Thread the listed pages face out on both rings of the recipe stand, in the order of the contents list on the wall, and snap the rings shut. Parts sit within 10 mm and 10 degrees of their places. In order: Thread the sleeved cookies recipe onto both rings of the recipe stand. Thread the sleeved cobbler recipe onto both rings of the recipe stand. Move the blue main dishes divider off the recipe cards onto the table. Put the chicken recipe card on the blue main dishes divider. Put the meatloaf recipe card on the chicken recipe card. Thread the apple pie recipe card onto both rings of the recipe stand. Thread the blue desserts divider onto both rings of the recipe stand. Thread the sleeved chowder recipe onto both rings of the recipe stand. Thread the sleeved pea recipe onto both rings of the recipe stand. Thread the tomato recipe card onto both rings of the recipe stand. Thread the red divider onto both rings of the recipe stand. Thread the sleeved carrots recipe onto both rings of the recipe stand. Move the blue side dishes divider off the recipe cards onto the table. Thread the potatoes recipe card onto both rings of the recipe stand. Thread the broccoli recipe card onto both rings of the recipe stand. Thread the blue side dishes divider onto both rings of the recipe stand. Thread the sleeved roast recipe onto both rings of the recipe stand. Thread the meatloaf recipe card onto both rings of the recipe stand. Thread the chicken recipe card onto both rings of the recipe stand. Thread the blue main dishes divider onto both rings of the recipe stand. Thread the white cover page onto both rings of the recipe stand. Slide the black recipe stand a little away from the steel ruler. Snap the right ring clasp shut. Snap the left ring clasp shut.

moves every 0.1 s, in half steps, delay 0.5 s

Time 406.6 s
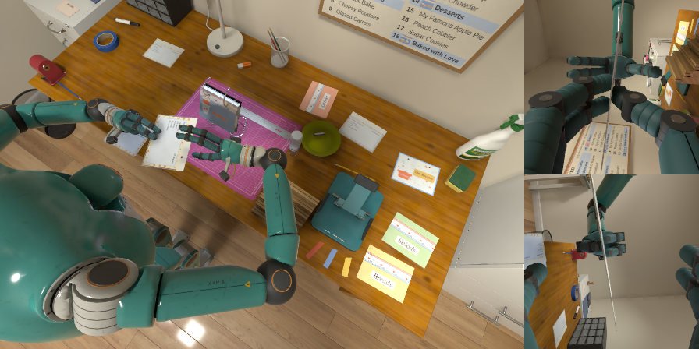C570 R450659331403500524500400500120t500431645i512568646m488568647e504653243 L421663342588486454515599497000t500506645i512494646m488493646e295677364

R520504497496516499500 L514484556484470525500
R512506499496520499500 L516484554486470524500
R505508503495522497500 L517484549488470526500
R501508504495522495500 L518484545488472526500
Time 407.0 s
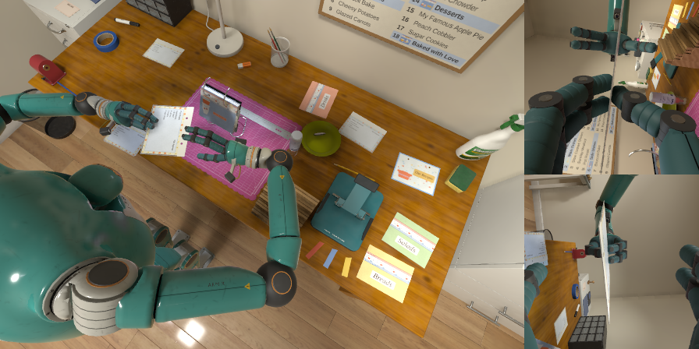C570 R454659330403500524500400500120t500431645i512568646m488568647e504653241 L419662351594495466502600491000t500506645i512494646m488493646e289666368

R499506504495522495500 L521484540490472527500e542390520
R497506505495522497500 L523484531493474531500e549400514
R496508507495522497500 L525484527494476533500e558400510
R494508508495522495500 L529484526492478535500e567398503
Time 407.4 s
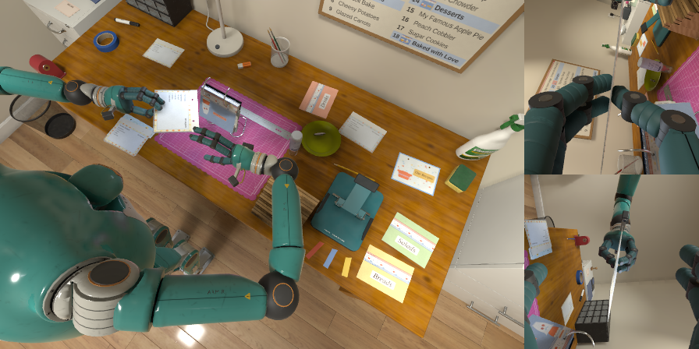C570 R459660329407502536499400503120t500431645i512568646m488568647e505651235 L422659364599510487487597479000t500506645i512494646m488493646e291643378

R493508506493522496500 L535480530493480537500e577390495
R495506505495522497500 L538476536491482537500
R497508503496520499500 L535478541490486532500
R498502500498518499500 L530478544488490524500
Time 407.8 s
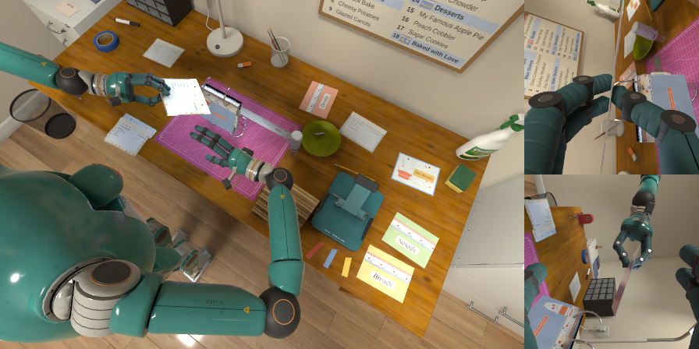C570 R459662331414506550497400507120t500431645i512568646m488568647e505648228 L427655373595529506474591468000t500506645i512494646m488493646e300619382

R496504501498516499500 L526480551486492518500
R496504501498516499500 L525480558486492516500e539480492
R498506500496518501500 L527480565484490517500e533526514
R498504500496518501500 L527486565480490518500e538540521
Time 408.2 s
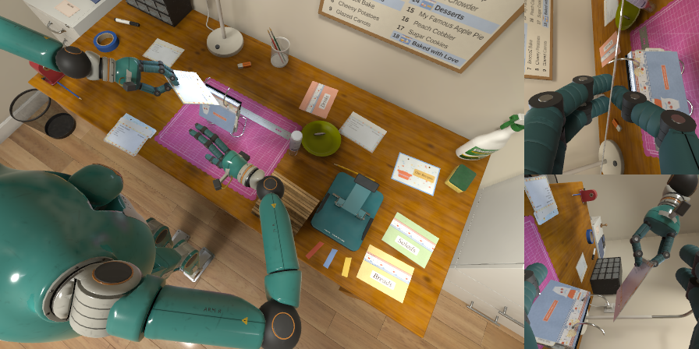C570 R458664333423510563496401512120t500431645i512568646m488568647e504645222 L434653380583554517457580458000t500506645i512494646m488493646e315597381

R498506499498520500500 L534492561481486521500
R498506499498520500500 L544500549484482525500
R500504498498518500500 L548510527488482526500
R500504498498516500500 L545522507489484523500
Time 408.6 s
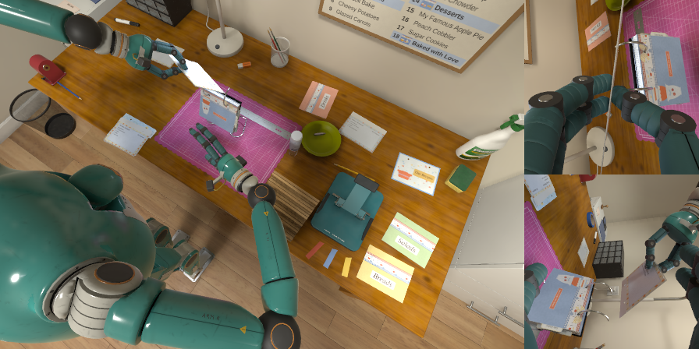C570 R457665333432513572497401514120t500431645i512568646m488568647e504643218 L439648391572567517449569448000t500506645i512494646m488493646e327584377

R498504499498514500500 L536528497494486518500
R496504501498510500500 L529526493497488511500
R498502500500506500500 L520520491498492507500
R498502500500504500500 L514514492499496504500
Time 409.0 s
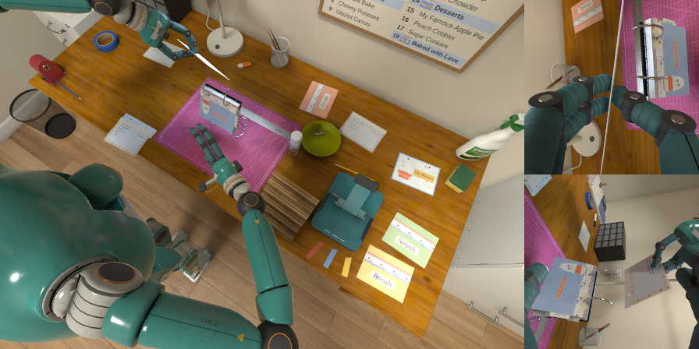C570 R457666333443514581500401517120t500431645i512568646m488568647e502643214 L446647404559580513445552434000t500506645i512494646m488493646e340591379

L507508496
hold
L499500502500500500500
hold
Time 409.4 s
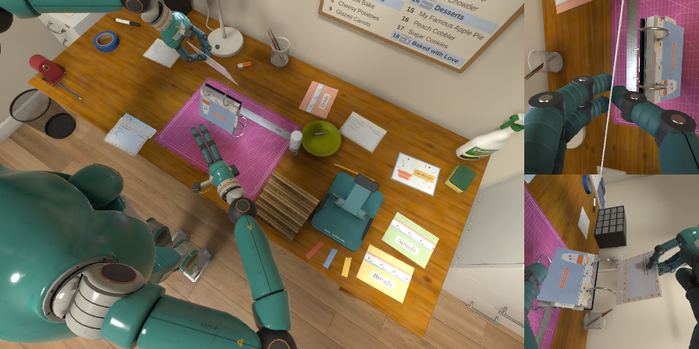C570 R457667333451515586502402518120t500431645i512568646m488568647e502643211 L454652403546588514446540426000t500506645i512494646m488493646e356593376

hold
Lt500487494i500514493
hold
hold
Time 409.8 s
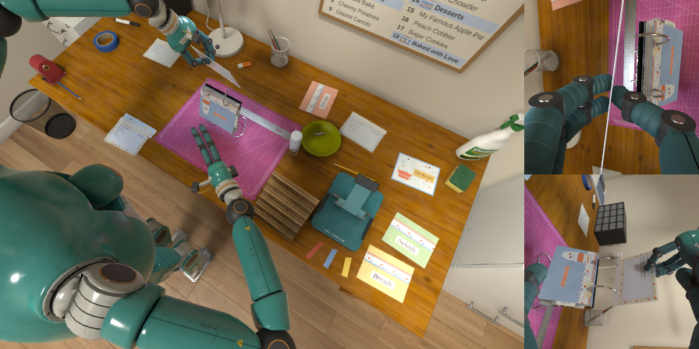C570 R457667333453515587502402518120t500431645i512568646m488568647e501644211 L456654402544589514446538425000t500506645i512494646m488493646e359594375

L501500498e497522511
Le493542520
Le493548520
Le496544516
Le498544515
Le501548512
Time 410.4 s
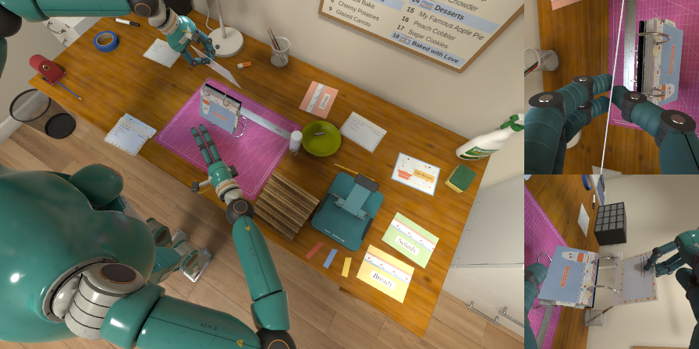C570 R457667333453515587502402518120t500431645i512568646m488568647e501644211 L456654403544589514446538425000t500507645i512495646m488493646e359594375

Le503550512
Le506546507
Le510550506
L502496500e511548501
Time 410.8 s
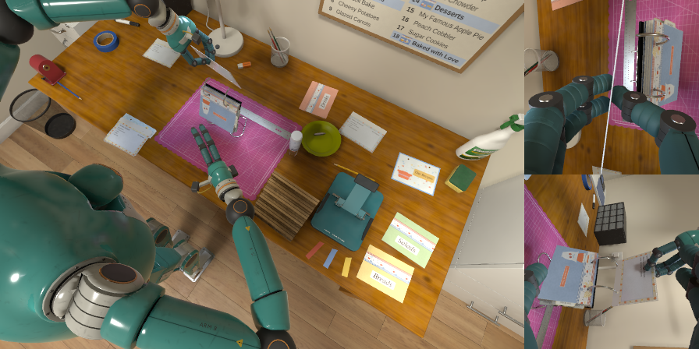C570 R457667333453515587502402518120t500431645i512568646m488568647e501643211 L456654403544589514446538425000t500507645i512495646m488493646e357603379

Le515550500
Le514550498
Le517550494
Le518546491
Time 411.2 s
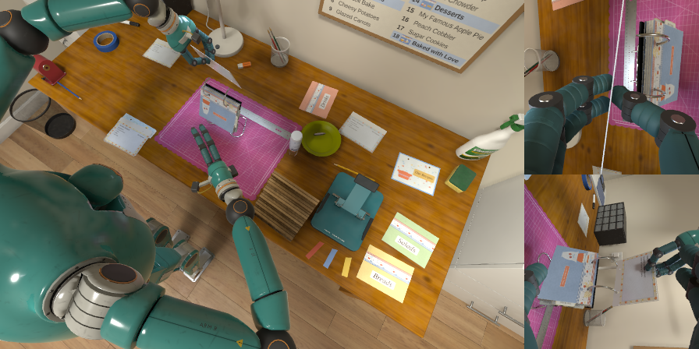C570 R457668333453515587502402518120t500431645i512568646m488568647e501644211 L456655403544589514446538425000t500507645i512495646m488493646e358614381

Le514532492
hold
hold
hold
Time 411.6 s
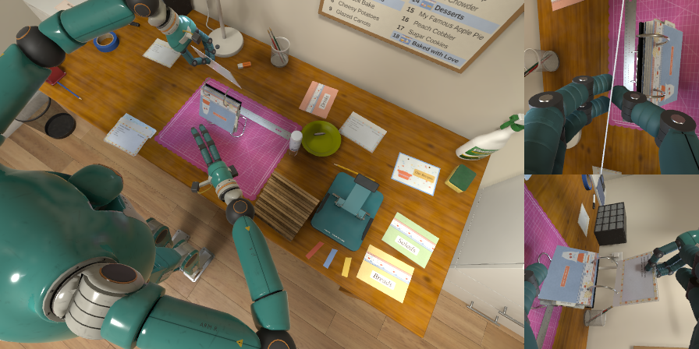C570 R457668333453515587502402518120t500431645i512568646m488568647e502644211 L456654402544589514446538425000t500507645i512495646m488493646e360624381

hold
L499500494496496501500
L497500486492492500500
L493502481492488500500
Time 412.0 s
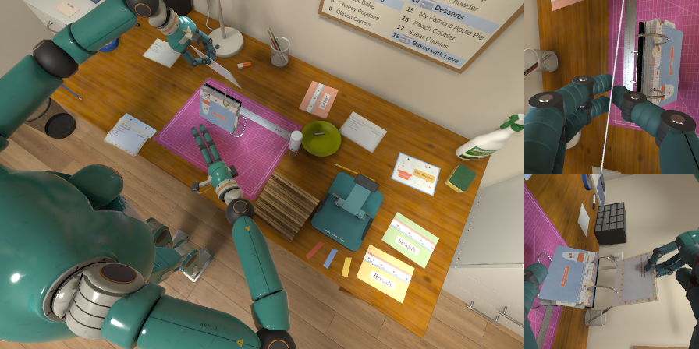C570 R457667333453515587502402518120t500431645i512568646m488568647e501644211 L456655402543589513446538425000t500507645i512495646m488493646e363631380

L491504480492488502500
L495500479492494500500
L502496475494500500500
L497498474m500510496
